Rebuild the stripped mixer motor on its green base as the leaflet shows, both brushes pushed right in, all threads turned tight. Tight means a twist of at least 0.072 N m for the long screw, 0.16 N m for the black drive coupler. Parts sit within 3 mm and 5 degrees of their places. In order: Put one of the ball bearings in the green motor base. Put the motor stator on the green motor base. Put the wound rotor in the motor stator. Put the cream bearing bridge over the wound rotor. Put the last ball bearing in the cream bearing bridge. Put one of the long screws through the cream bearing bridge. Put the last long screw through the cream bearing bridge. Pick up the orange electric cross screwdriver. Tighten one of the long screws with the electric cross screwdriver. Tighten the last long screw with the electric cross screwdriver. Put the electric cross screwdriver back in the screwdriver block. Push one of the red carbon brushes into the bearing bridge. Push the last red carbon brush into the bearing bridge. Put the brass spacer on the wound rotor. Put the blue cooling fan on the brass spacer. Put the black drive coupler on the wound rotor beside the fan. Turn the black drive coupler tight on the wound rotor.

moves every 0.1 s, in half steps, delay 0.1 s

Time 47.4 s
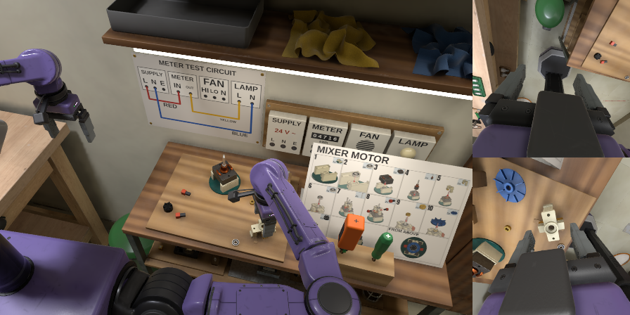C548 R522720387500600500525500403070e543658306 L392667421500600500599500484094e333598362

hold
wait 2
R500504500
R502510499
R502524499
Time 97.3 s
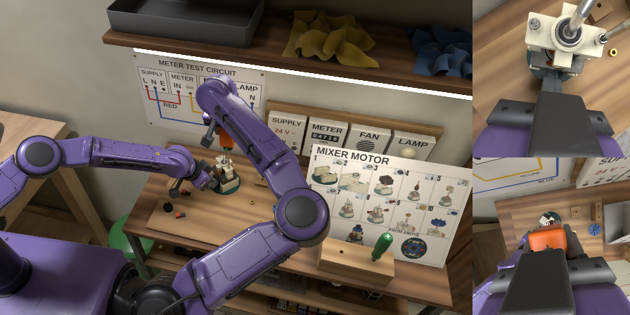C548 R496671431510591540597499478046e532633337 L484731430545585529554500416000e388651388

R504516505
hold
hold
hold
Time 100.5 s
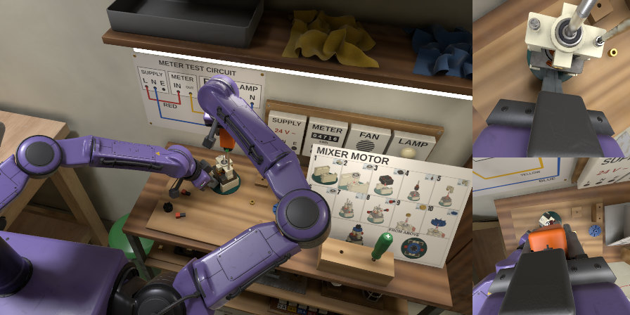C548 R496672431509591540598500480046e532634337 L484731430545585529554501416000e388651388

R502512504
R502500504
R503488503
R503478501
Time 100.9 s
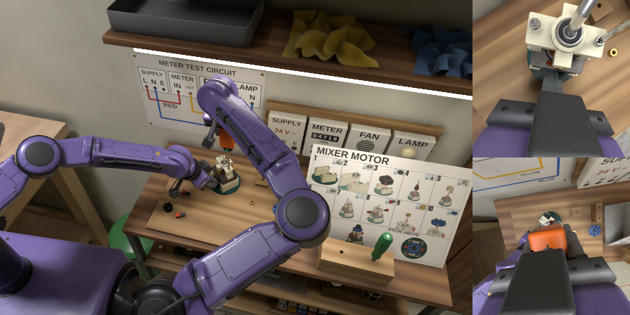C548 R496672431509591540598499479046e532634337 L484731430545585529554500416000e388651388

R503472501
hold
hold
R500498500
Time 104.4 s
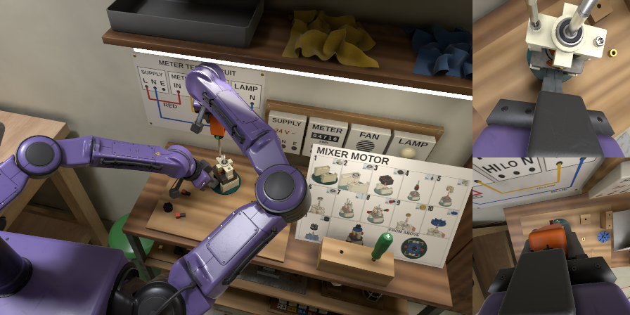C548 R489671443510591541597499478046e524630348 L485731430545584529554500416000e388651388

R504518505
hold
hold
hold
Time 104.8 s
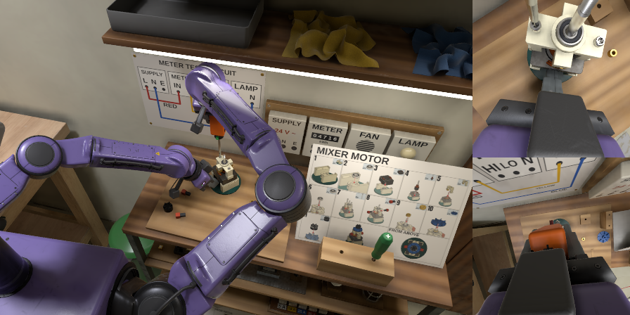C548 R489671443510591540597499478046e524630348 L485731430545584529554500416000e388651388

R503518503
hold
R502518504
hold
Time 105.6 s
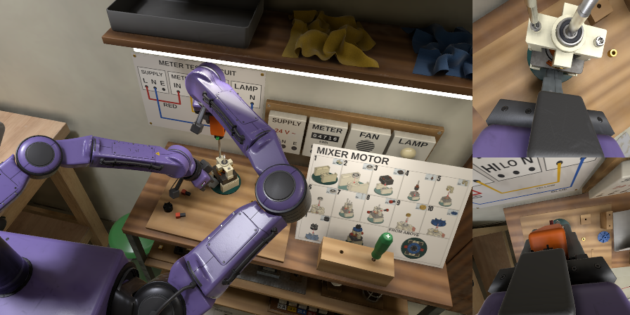C548 R489671443510591540597499478046e524630348 L485731430545584529554500416000e388651388

hold
hold
hold
R502518505
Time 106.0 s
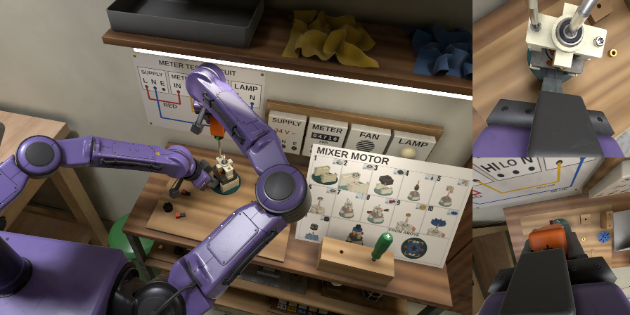C548 R489672443510591541597500478046e524630348 L485731430545584529554500416000e388651388

hold
hold
hold
hold
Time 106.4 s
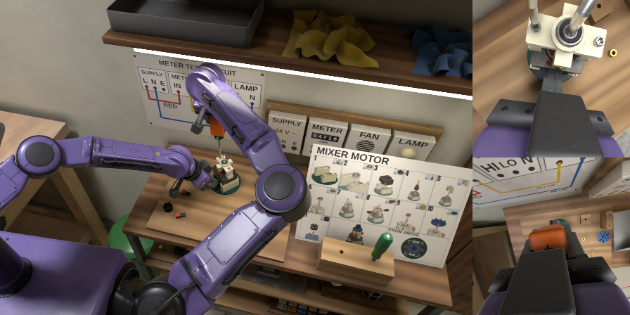C548 R489672443510591540597499478046e524630348 L485731430545584529554500416000e388651388

R503516503
hold
hold
hold
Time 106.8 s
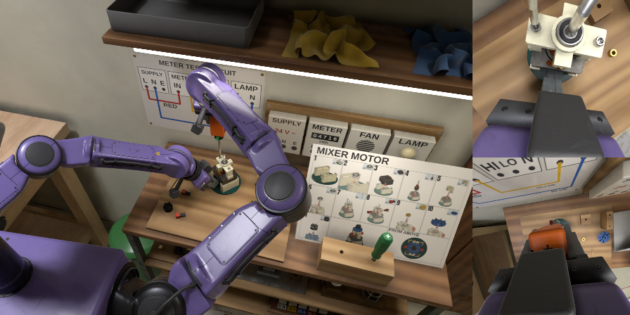C548 R489672443509591540598499479046e524630348 L485731430545584529554500416000e388651388

hold
hold
hold
hold
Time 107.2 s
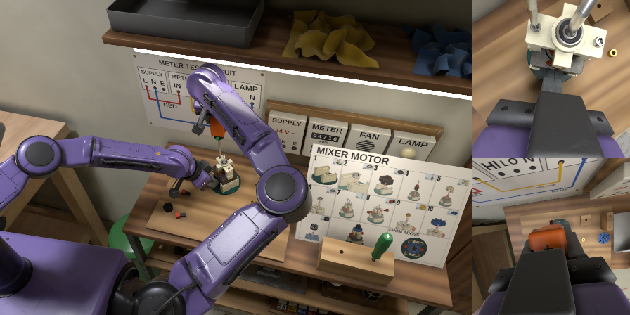C548 R489672443509591541598500480046e524631348 L485731430545585529554500416000e388651388

hold
hold
R502496505
R508480503 L502508499
R530474500e507500490 L502500499
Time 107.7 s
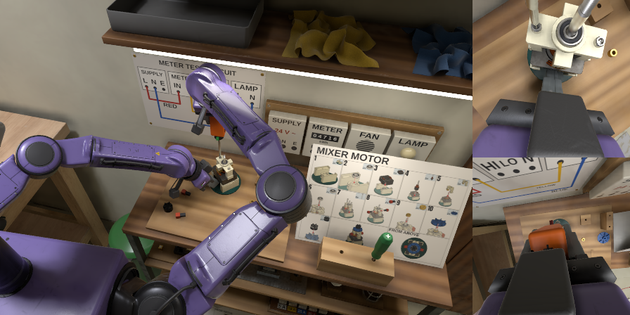C548 R489672443509591540598499479046e524630348 L485731430545585529554500416000e388651388

R560470491e521508478 L497488497
R594484465e544522450 L478472484
R618496441e559532426 L453454473
R630502419500502500500e565540406 L416444469
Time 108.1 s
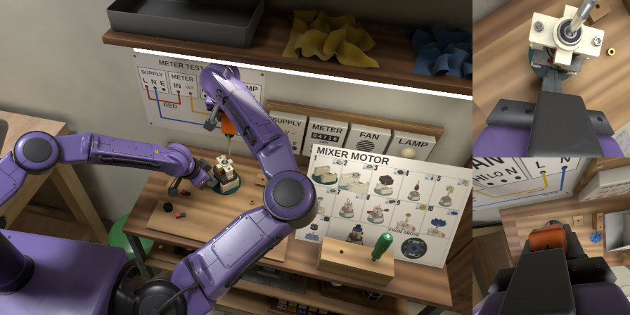C548 R500669441509591540597500478046e527631345 L483728430545585528554500416000e387648389

R626502405e562548394 L387440478
R623502398e554558395 L360442494
R619500397e544558396 L344450512
R618498396e534566400 L337456528
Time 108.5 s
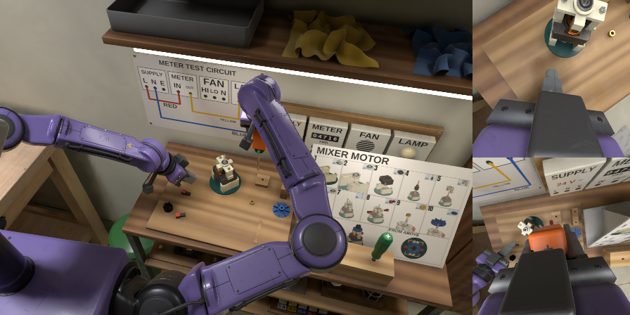C548 R522669425509591540597500477046e538639327 L464719427545584529554501416000e373631390

R617500394498502501500e524566402 L335464538
R615500390 L338468543
R614504386 L337472548e341506491
R610506384499502498500 L343474550500500500500e347520484
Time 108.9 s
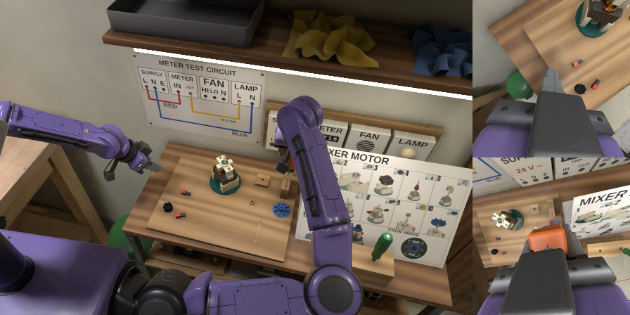C548 R542669407509591540597501476046e543651310 L437712433545584529554500416000e348623391

R607508381 L353478547
R602512379499504498500 L380484540
R599514378 L411490531
R594520380 L449494518
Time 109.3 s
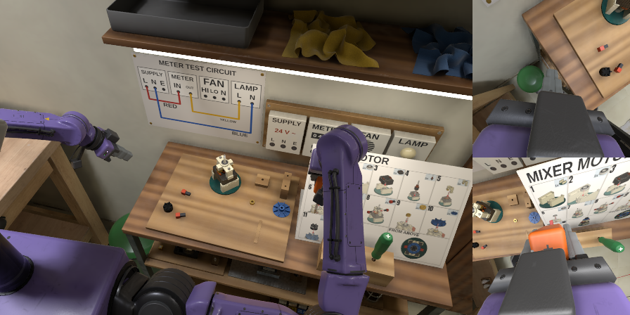C548 R560671387510591540597500475046e542664296 L414708441546584529553500415000e324627388

R586524388
R564530413
R541530440
R519522470
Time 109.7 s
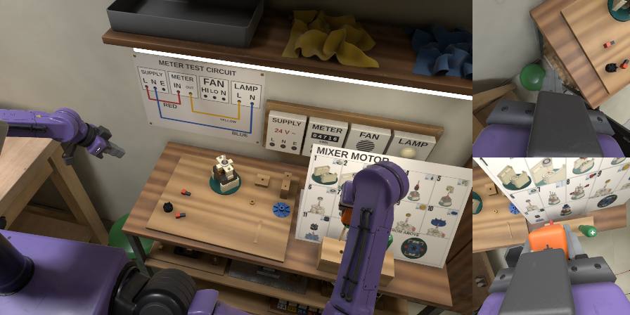C548 R573676369510591540597500474046e539674287 L410708443545584529553500415000e319628386

R505510487
hold
hold
hold
hold
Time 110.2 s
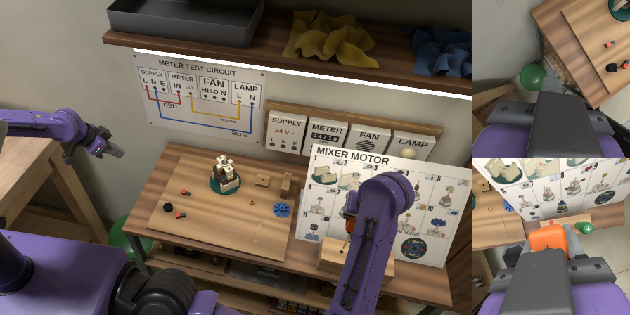C548 R575678367511591539597500474046e537677285 L410708443545585529553500416000e319628386

hold
R497494499
hold
R497494497
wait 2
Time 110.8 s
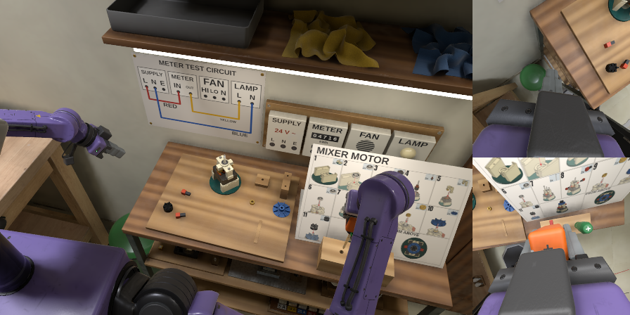C548 R575677366511591539597500474046e537677285 L410708443545585529553500415000e319628386

hold
R498508501
R500518500
R500522500500502500500
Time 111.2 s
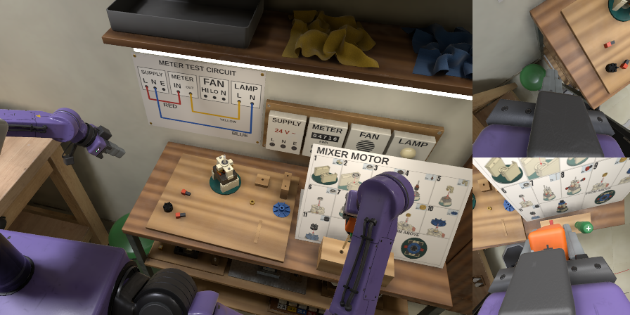C548 R575678366511591539597500474046e537677285 L410708443545585529553500415000e319628386

R499520498
R499516498
R499514498
hold
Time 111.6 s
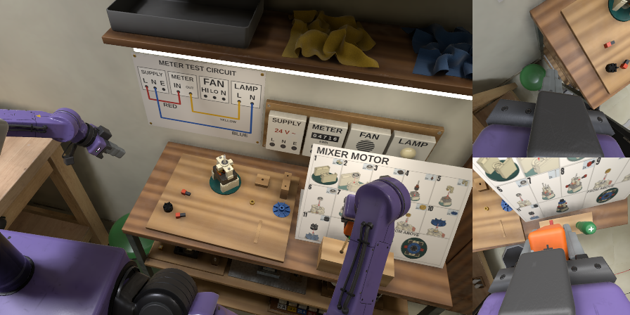C548 R575682366511591539596500473046e536679284 L410708443545585529553500415000e319628386

hold
hold
hold
R497518499
R497542499
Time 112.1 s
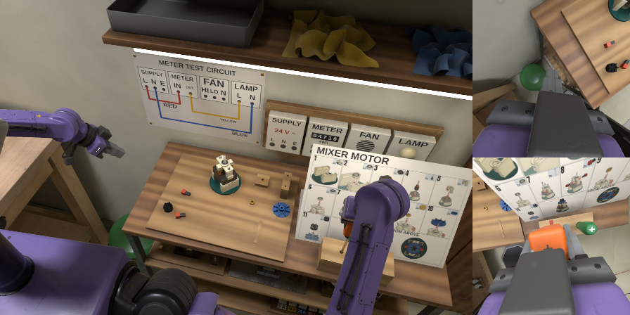C548 R575683366511591539596500473046e536679283 L410708443545585529553500416000e319628386

R497564499e483538490
R500568500
R500554500
R498536501
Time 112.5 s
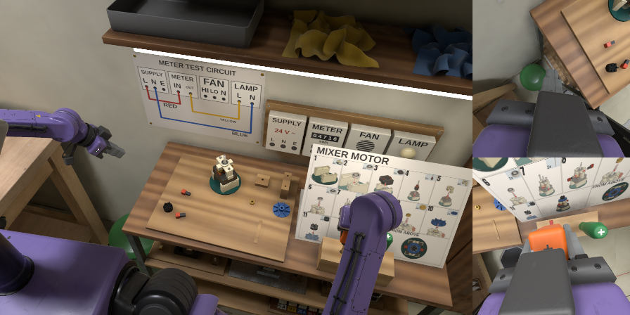C548 R575693366511591539596500473046e533684282 L410708443545585529553500415000e319628386

R497520499
R497514499
hold
hold
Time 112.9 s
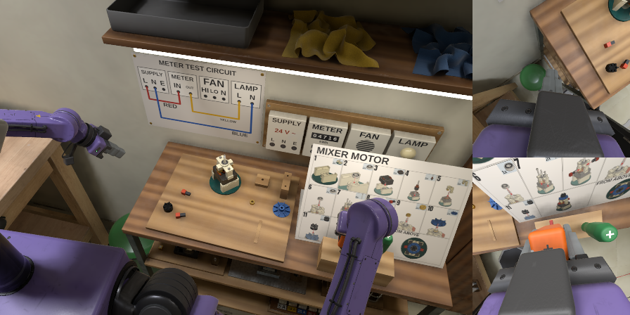C548 R575698366511591539596500473046e532687281 L410708443545585529553500415000e319628386

hold
hold
R498498501500500500512
R498494501
R498468501
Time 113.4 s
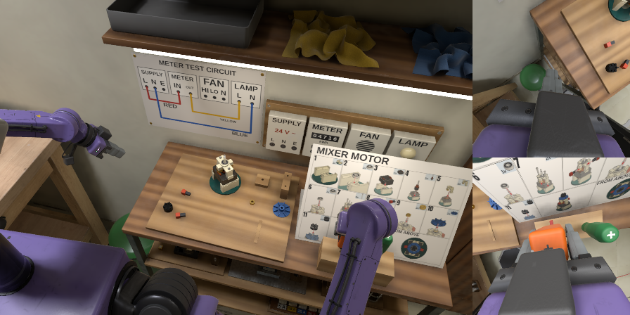C548 R575698367511591539596500473059e532687281 L410708443545585529553500416000e319628386

R500438500
R500406500
R498392501500498500500
R487404506498496501500
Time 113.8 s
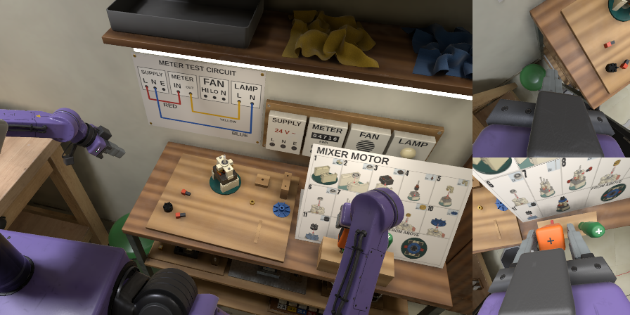C548 R575687366511591539596500473058e534683282 L410708443545585529553500416000e319628386

R469426514496490502500
R433452532494478501500e517464523
R397470550490464502500e517466528
R370484562487454501500e518462536
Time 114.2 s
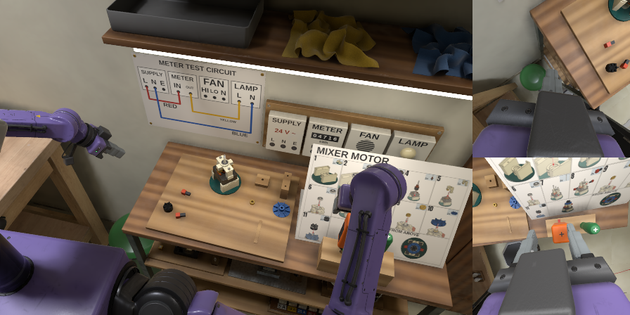C548 R568675370508592538598500481058e538674285 L410708443545585529553500416000e319628386

R357492567486450502500
R353500569485448500500
R351506568485448500500
R353512567487448499500
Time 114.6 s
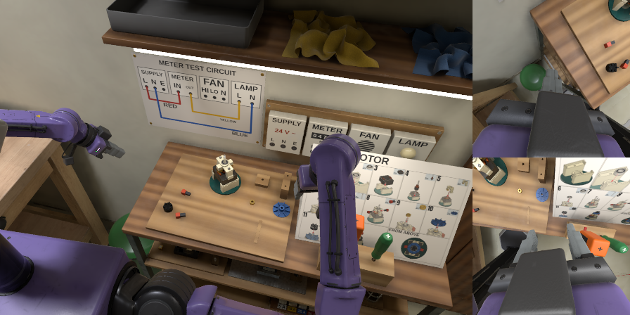C548 R544674381498595530600499510058e541667292 L409708443545585529554500416000e319628386

R354518566486448498500
R355522568488448497500
R355526568487448495500
R357532567489448494500
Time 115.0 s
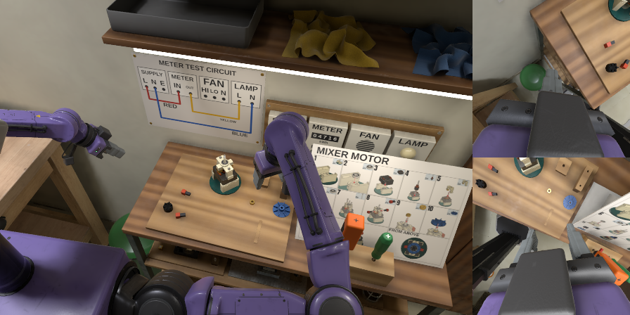C548 R520676393492598520592500539058e543656304 L409708443545585529554500416000e319628386

R359538567489448494500
R363544565490450493500
R364550564490450493500
R367558565492452492500e448464626
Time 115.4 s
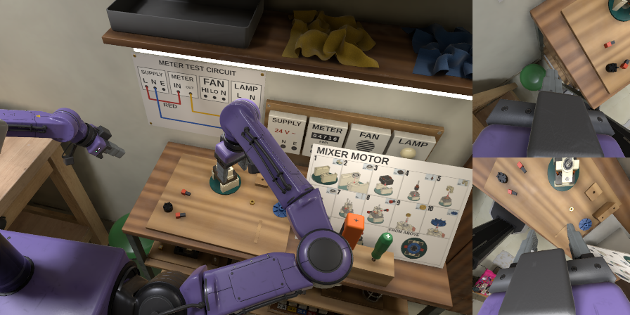C548 R497683404492599510577500564058e540644323 L409708443545585529554500416000e319628386

R371566564492452492500e440482627
R376578561494456492500
R382588559496458491500
R393604554497462493500
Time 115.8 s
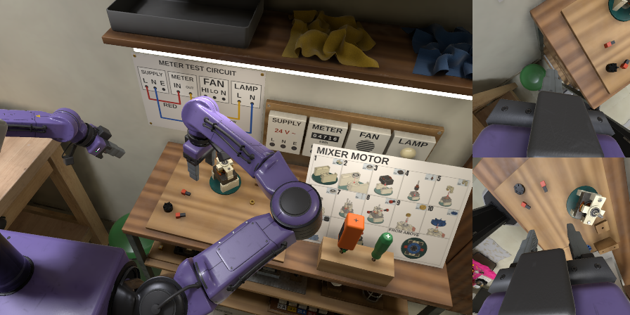C548 R475694415495600502556501583058e531639344 L409708443545585529554500416000e319628386

R407616547499464494500e430542594
R429626538500472496500e445554573
R449624527500480496500e458562553
R471606517501488497500
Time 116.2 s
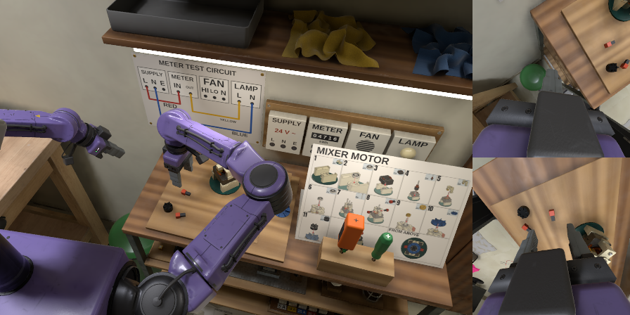C548 R460713422499600499539501592058e518644361 L409708443545584529554500416000e319628386

R486582508
R495548504
hold
hold
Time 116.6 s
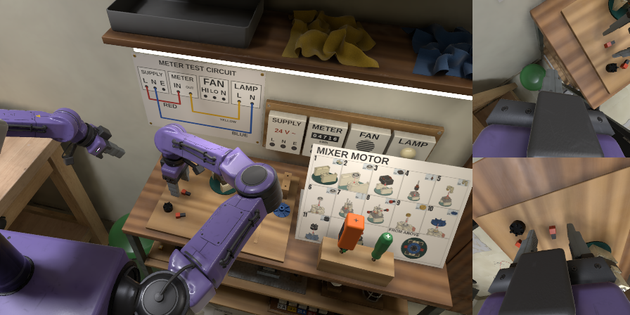C548 R457727424500600499536501593058e514651366 L409708443545585529553500416000e319628386

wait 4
R502500499
hold
hold
hold
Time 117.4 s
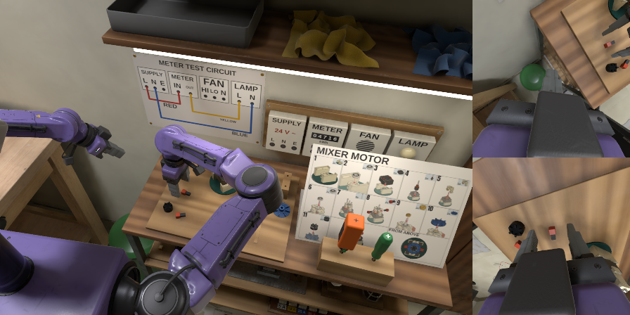C548 R457727424500600500536500593058e514651366 L409708443545584529553500416000e319628386

R500500500500500500472
hold
hold
hold
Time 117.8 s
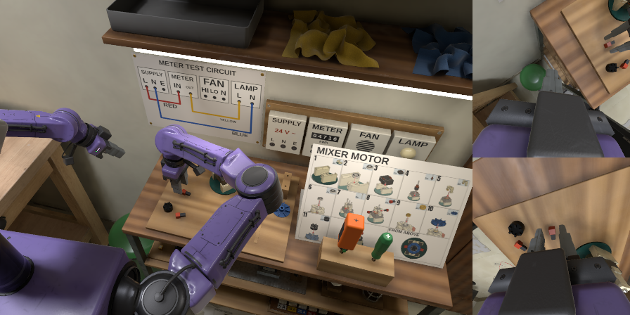C548 R457727424500600500536500593030e514651366 L409708443545584529553500416000e319628386

hold
R501504502500506500500
R501508502500510500500
R501516502
R500522500
R500530500500502500500
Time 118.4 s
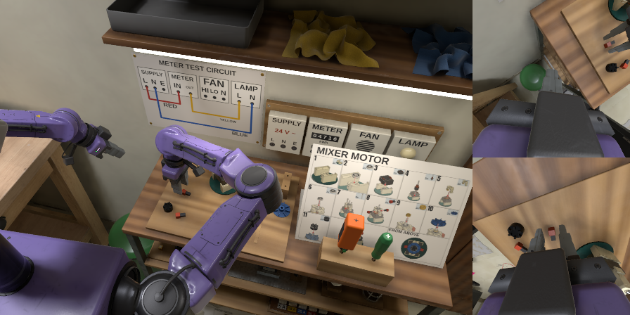C548 R457728424500600500540500592030e514652366 L409708443545584529553500416000e319628386

R500532500
R500524500
hold
hold
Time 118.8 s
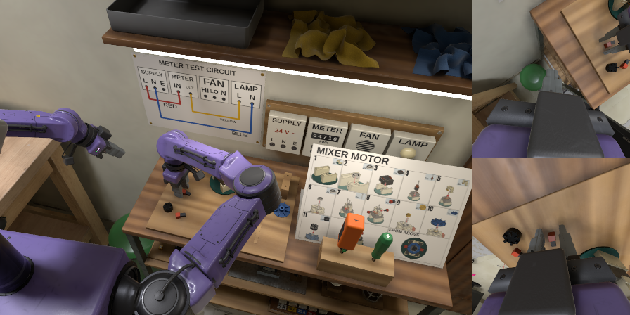C548 R457733424500600500540500591030e513654367 L409708443545585529553500416000e319628386

hold
R499500498500500500470
hold
hold
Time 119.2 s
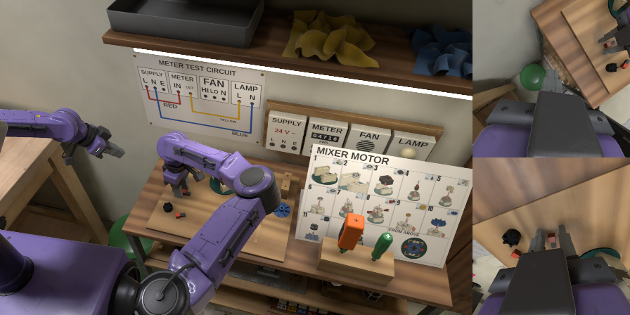C548 R457733424500600500540500591015e513654367 L409708443545584529553500416000e319628386

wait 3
R502498499500498500500
R504488500500494500500
R513476501500484500500e513498490
R530462504500460500500e521500484
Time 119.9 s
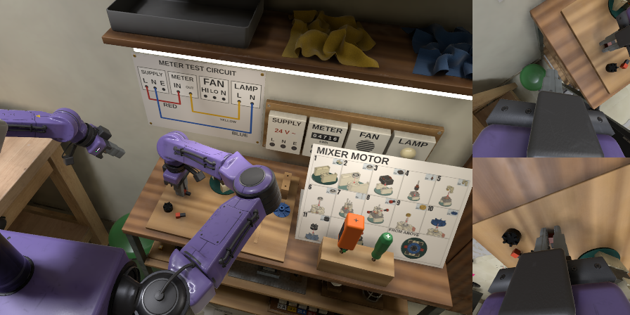C548 R457733424500600500539500592013e514654367 L409708443545584529553500416000e319628386

R549454507500436500500e531500476
R565450509500416500500e538502468
R574448509500408500500
R574446509500408500500
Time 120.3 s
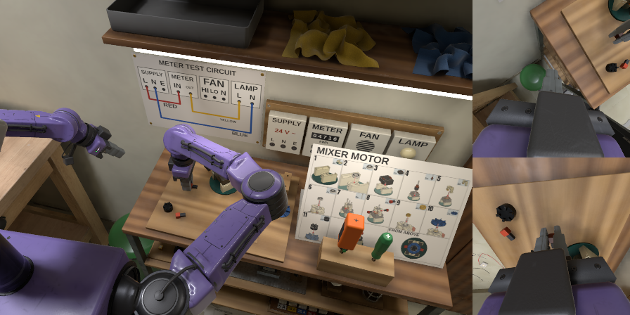C548 R464726425500600500509500600013e518654363 L409708443545584529553500415000e319628386

R568448510500414500500
R553458507500430500500
R539470505500448500500e515504485
R523484503500470500500
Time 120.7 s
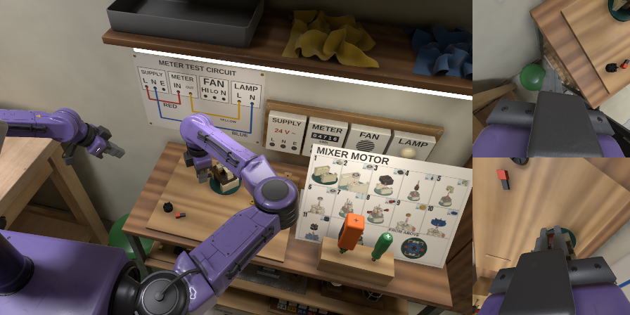C548 R476717426499600500459500591013e524653358 L409708443545584529553500415000e319628386

R512492501
hold
hold
hold
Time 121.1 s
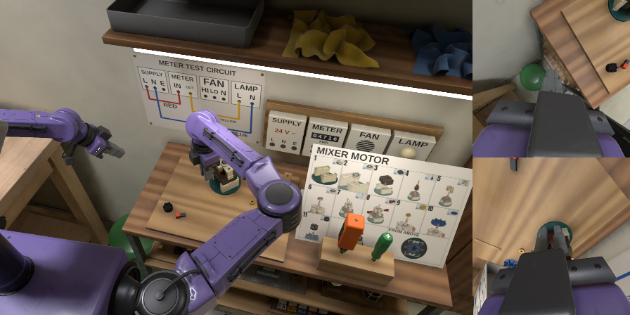C548 R479715427499600500448500585013e525654357 L409708443545584529553500416000e319628386

hold
hold
R499500498
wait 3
R503500503
R507500506501502497500
R512500508
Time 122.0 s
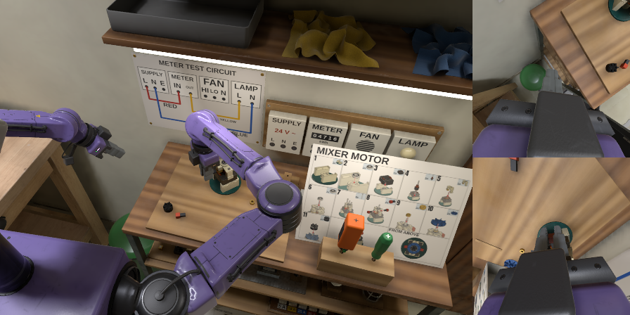C548 R479715427499600500448500585013e525654357 L409708443545584529553500415000e319628386

R517500510
R520500511
R520500511
R516500511
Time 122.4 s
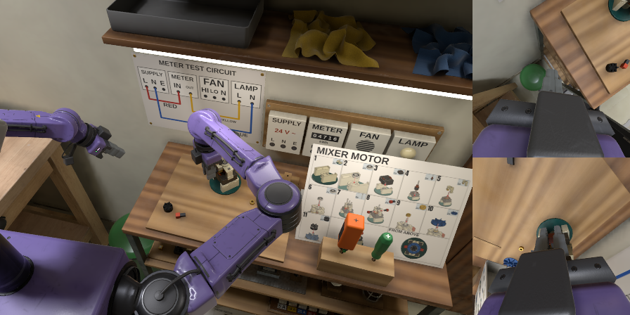C548 R481715428501600500449500586013e525654357 L409708443545584529553500416000e319628386

R512500508
R507500506
hold
hold
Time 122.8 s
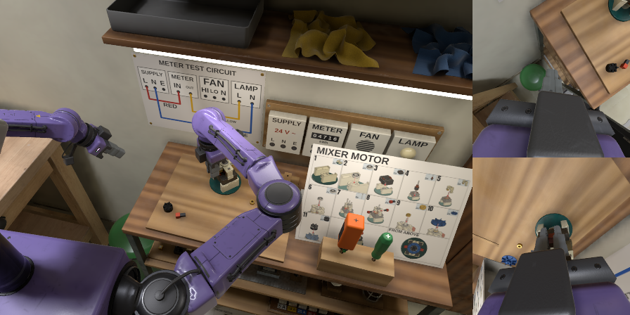C548 R484715430501600500449500586013e525654357 L409708443545584529553500416000e319628386

hold
R500500500500500500510
R497496499500500500509
R497484499
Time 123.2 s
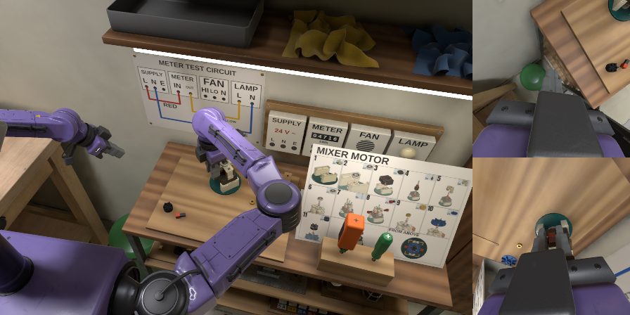C548 R484715430501600500449500586023e525654357 L409708443545584529553500416000e319628386

R492470492500502500500
R473472475500510500500
R451486449500518500500e510488487
R430504426500526500500e510490487
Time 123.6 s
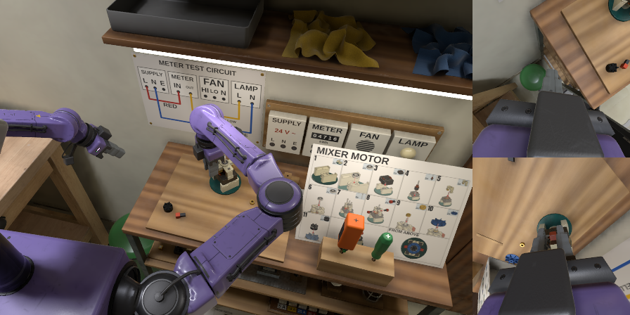C548 R481711428500600500451500587022e525652356 L409708443545585529553500415000e319628386

R417514412500532500500e510490487
R411522406498534501500e504490494
R409532407498534501500e495494504
R416546413498532501500e491502510
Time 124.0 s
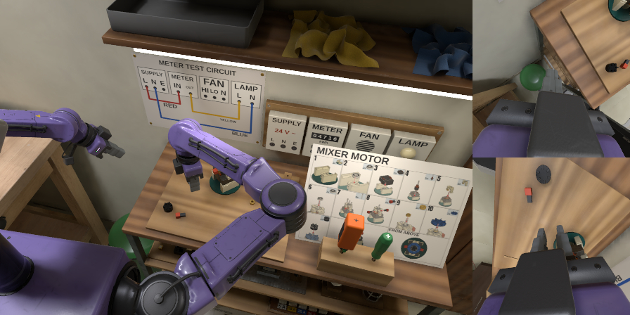C548 R468714413501600501468500595022e526650354 L409708443545584529553500415000e319628386

R424560422498528501500e488510516
R446564443498520501500e491520515 L500500500
R468558466501512502500e492520512
R486538484501506502500e496516506
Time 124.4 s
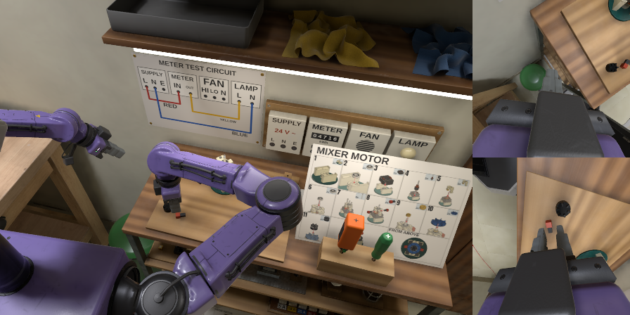C548 R456723401501600500483500598022e525651357 L409708443545584529553500415000e319628386

hold
R499506498
hold
hold
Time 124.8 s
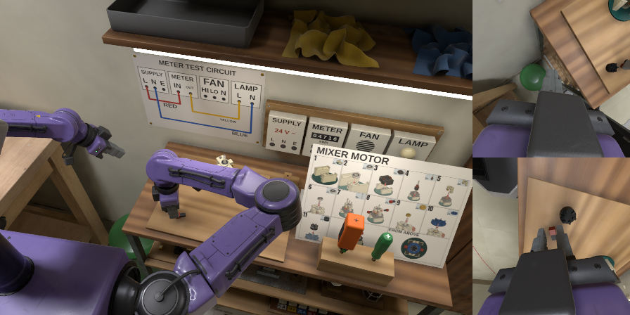C548 R455727400500600500484500599022e524653357 L409708443545585529553500415000e319628386

hold
hold
R500502500500500500496
R501508502
R501518502
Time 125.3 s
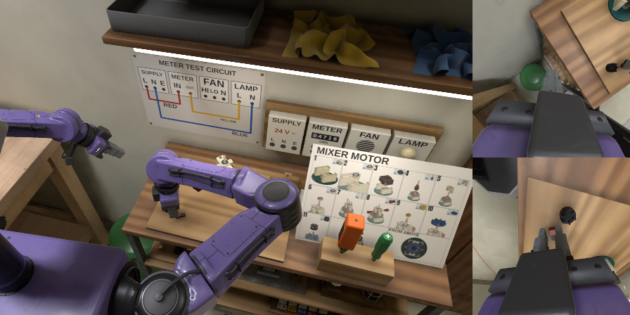C548 R455727400500600500484500599018e524653357 L409708443545584529553500416000e319628386

R500526500
R500530500
R500528500
R500520500
